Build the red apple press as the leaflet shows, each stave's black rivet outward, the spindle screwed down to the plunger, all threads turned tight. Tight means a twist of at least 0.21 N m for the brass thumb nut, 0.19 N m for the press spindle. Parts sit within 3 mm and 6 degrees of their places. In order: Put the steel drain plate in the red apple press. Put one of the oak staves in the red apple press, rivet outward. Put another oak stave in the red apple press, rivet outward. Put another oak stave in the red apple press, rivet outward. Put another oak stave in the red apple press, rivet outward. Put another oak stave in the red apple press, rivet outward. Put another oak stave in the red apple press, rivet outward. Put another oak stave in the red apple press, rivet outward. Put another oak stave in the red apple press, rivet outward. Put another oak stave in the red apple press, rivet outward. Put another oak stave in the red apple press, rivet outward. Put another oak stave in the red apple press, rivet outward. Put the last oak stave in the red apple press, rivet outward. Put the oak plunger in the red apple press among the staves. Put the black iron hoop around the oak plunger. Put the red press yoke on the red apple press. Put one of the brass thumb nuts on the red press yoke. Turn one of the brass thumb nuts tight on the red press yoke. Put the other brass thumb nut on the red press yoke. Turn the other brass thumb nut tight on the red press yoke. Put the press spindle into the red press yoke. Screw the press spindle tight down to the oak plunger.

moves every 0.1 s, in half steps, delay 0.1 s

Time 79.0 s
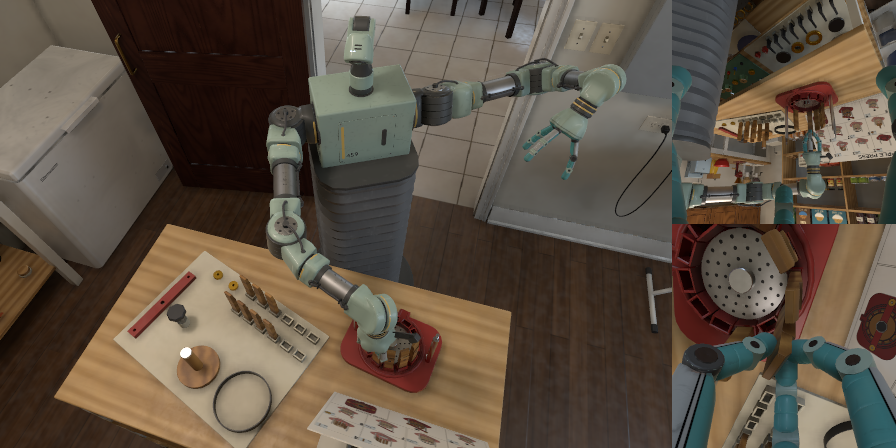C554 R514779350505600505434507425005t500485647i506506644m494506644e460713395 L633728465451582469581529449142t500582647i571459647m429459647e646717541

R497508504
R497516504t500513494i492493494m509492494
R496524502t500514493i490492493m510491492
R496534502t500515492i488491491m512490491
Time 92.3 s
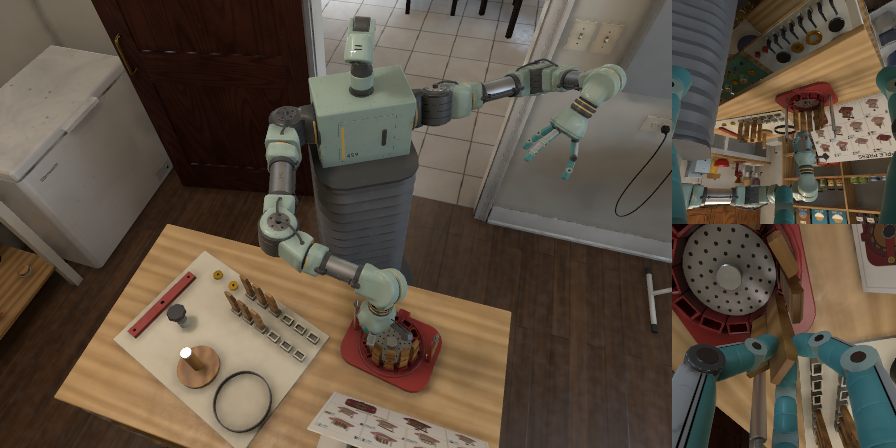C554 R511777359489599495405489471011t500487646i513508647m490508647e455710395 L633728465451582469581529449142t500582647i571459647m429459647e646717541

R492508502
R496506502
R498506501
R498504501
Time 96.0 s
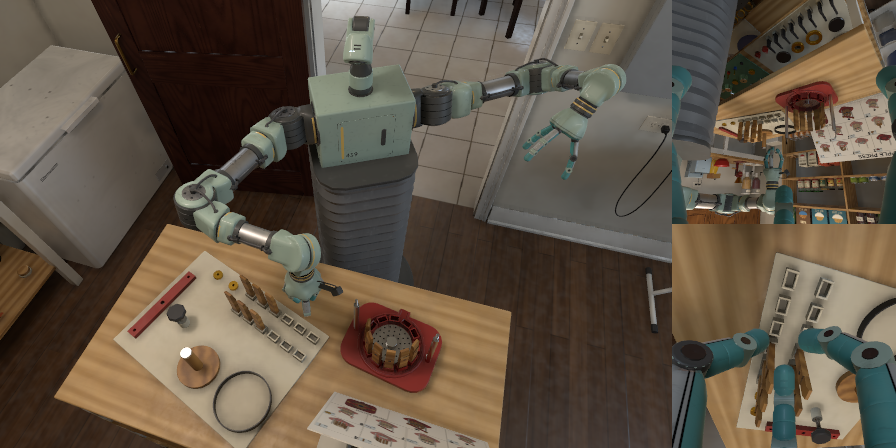C554 R465764376496600498425496435027t500478647i519511647m481511646e405700411 L633728465451582469581529449142t500582647i571459647m429459647e646717541

R362576569504468494500
R379578561504472496500
R414560543503480496500
hold
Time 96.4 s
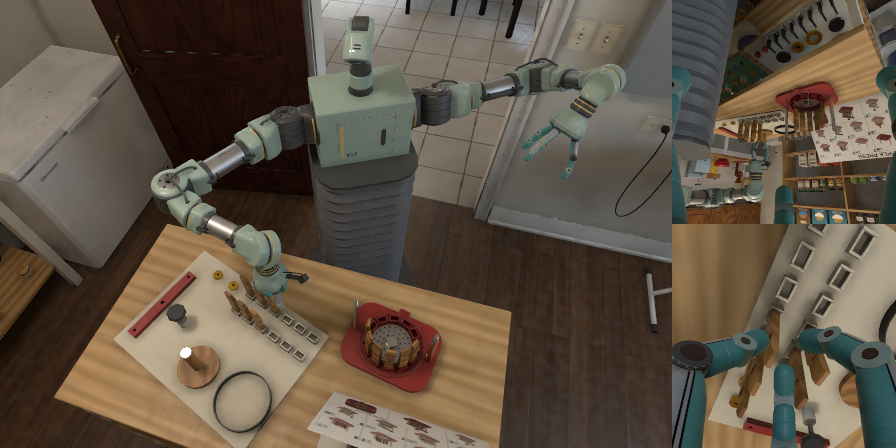C554 R444775387500600499437499422027t500478647i519511647m481511646e386707427 L633728465451582469581529449142t500582647i571459647m429459647e646717541

R480512510
hold
hold
hold
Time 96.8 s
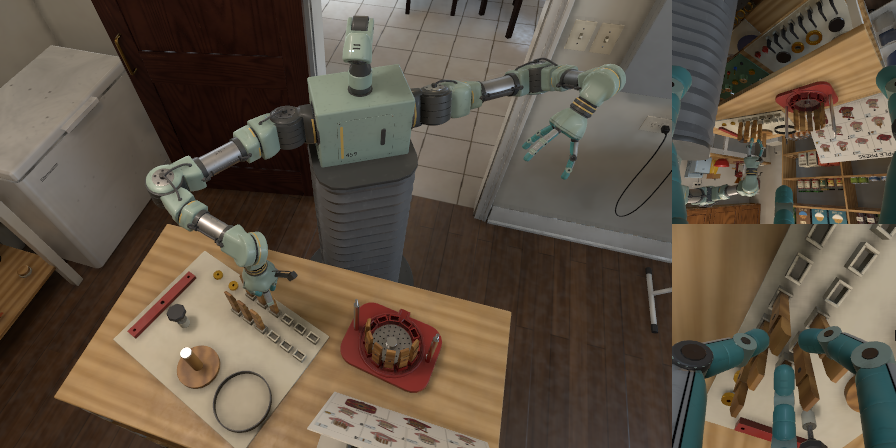C554 R438780390501600500441501419027t500478647i519511647m481511646e382709432 L633728465451582469581529449142t500582647i571459647m429459647e646717541

R497514504
R497528504
R497542504500498500500
R498542501
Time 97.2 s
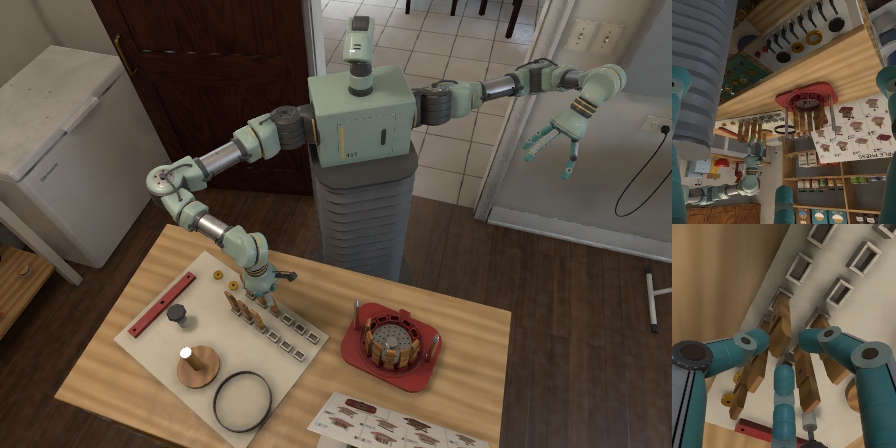C554 R438781390501600500441501419027t500478647i519511647m481511646e382710432 L633728465451582469581529449142t500582647i571459647m429459647e646717541

R498532501
hold
R499506503498500501500
Rt500504500i496498500m503498500
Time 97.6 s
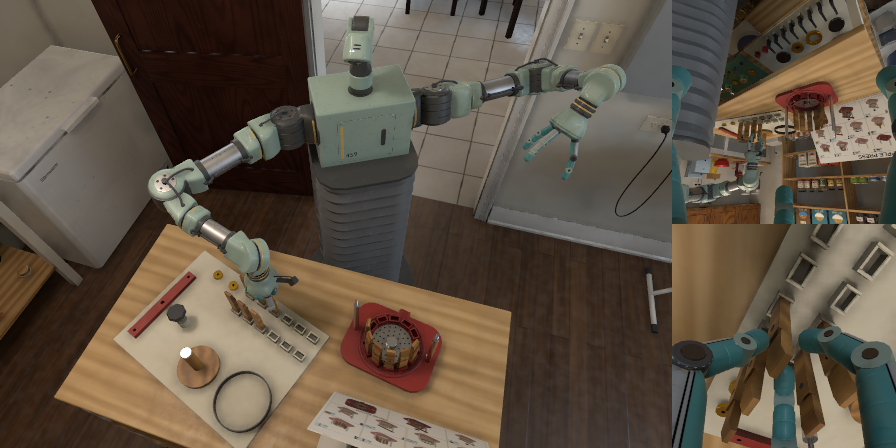C554 R438787390500600500442501419027t500478647i519511647m481511646e382712431 L633728465451582469581529449142t500582647i571459647m429459647e646717541

Rt500505500m504498500
Rt500505500i495497500
Rt500505500i495497500m504497500
Rt500505500i495497500m504497500
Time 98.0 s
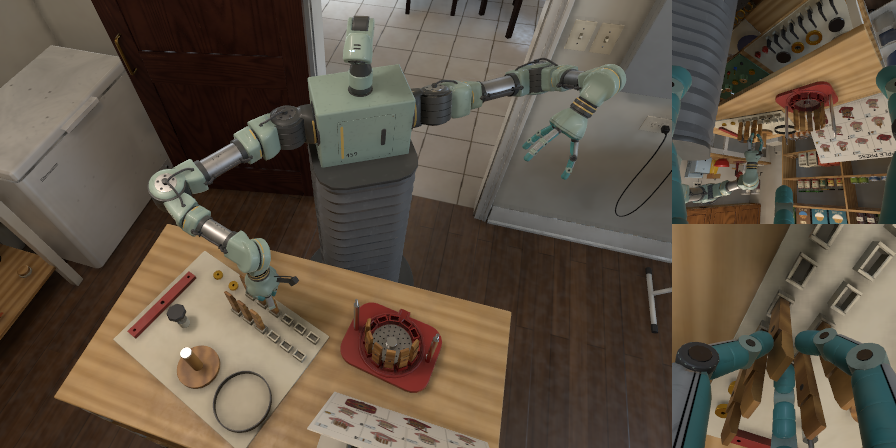C554 R438787390500600500442500419020t500482647i515509647m484509646e382712431 L633728465451582469581529449142t500582647i571459647m429459647e646717541

Rt500505500i495497500m504497500
Rt500503498i496498498m503498498
Rt500508495i490494494m510494494
Rt500514492i485490489m516490489
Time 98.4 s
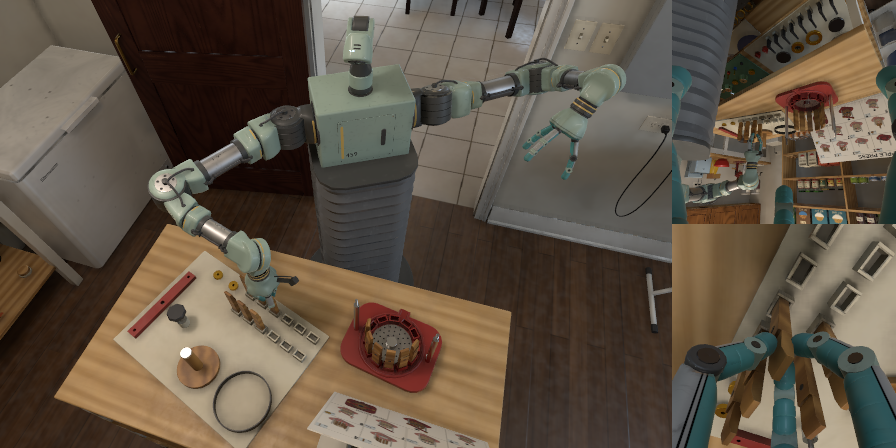C554 R438787390500600500442500419013t500485648i511507647m487508647e382712431 L633728465451582469581529449142t500582647i571459647m429459647e646717541

Rt500516492i485489490m517489489
Rt500516492i490489492m511490493
Rt500514493i494490495m505491496
Rt500511495i497491497m502492498
hold
Rt500512494i497490496m502492497
